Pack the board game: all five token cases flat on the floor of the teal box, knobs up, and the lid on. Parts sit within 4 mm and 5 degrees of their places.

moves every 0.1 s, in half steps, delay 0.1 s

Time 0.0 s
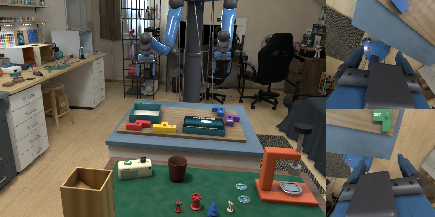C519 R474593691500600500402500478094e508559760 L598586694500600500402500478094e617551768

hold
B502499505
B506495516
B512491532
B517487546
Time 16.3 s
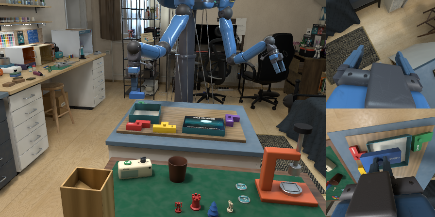C519 R464601615500600500505500600016e502552685 L713593730537587466433500426094e640583796

R500538500e500540500 L500538500e502540499
R500538500e500540500 L500538500e500540500
R501538502e500540500 L500540500e500540500
R501538502e500540500 L501538502e500540500
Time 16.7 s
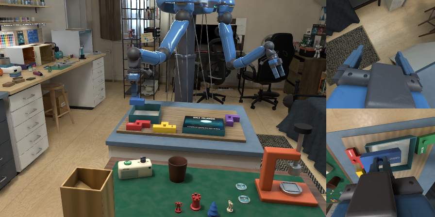C519 R464609615500600500505500600016e502561685 L713601730537587466433500426094e641592796

R500538500e500540500 L499538503e500540500
R500534500e499538498 L498534501e502540499
R498524501e499536498 L500526500e504538495
R498512501e499522498 L500514500e505522497
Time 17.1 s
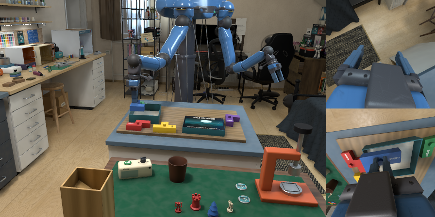C519 R464618615500600500505500600016e501570685 L713609730537587466433500426094e641601796

hold
hold
R501500502 L501500502
hold
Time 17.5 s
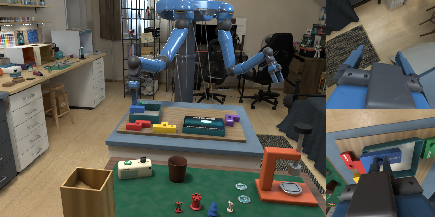C519 R463618615500600500505500600016e501570685 L713610730537587466433500426094e641602795

hold
R500502500
R500504500
R500504500
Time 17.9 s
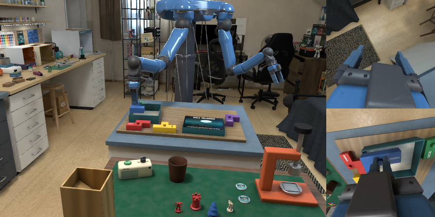C519 R464619615500600500505500600016e501571685 L713610730537587466433500426094e641602796

hold
R500500500
R500500500
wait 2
R501500502
R501504504
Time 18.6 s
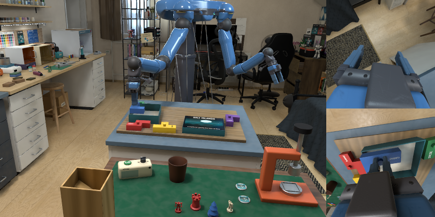C519 R464619615500600500505500600016e502571685 L713610730537587466433500426094e641602796

R501506504
R501508502
R500508500
R499510498
